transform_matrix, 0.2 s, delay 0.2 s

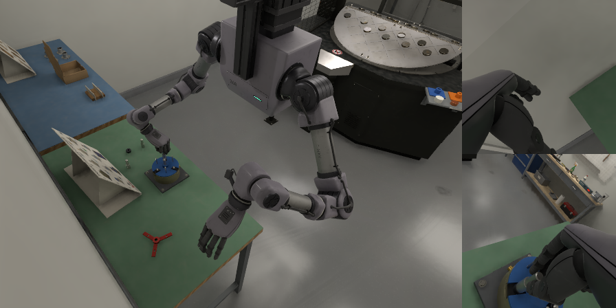R 248 -362 138, -1 3 -100, -48 88 3, 8, tips 15 30 125, 21 54 126, 5 53 126, -11 40 66, -27 38 60. L 440 270 409, 0 0 -100, -100 0 0, 96, tips 15 12 123, 26 -105 124, 5 -106 125, -16 -106 122, -40 -102 103. Base. Camera 722 572 1193, -49 -48 -72, -74 68 5
right matrix: -0.876 -0.482 -0.012 0.248 -0.482 0.876 0.031 -0.362 -0.005 0.033 -0.999 0.138; gripper: 0.008; thumb: 0.015 0.030 0.125; index: 0.021 0.054 0.126; middle: 0.005 0.053 0.126; ring: -0.011 0.040 0.066; little: -0.027 0.038 0.060
left matrix: 0.000 -1.000 0.000 0.440 -1.000 0.000 -0.001 0.270 0.001 0.000 -1.000 0.409; gripper: 0.096; thumb: 0.015 0.012 0.123; index: 0.026 -0.105 0.124; middle: 0.005 -0.106 0.125; ring: -0.016 -0.106 0.122; little: -0.040 -0.102 0.103
base: 0.000 0.000 0.000

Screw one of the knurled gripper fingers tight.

right matrix: -0.965 -0.264 -0.005 0.249 -0.264 0.964 0.033 -0.362 -0.004 0.033 -0.999 0.137; gripper: 0.000; thumb: 0.015 0.040 0.122; index: 0.021 0.051 0.124; middle: 0.005 0.050 0.123; ring: -0.011 0.040 0.061; little: -0.027 0.038 0.056
left matrix: 0.000 -1.000 0.000 0.440 -1.000 0.000 -0.001 0.269 0.001 0.000 -1.000 0.410
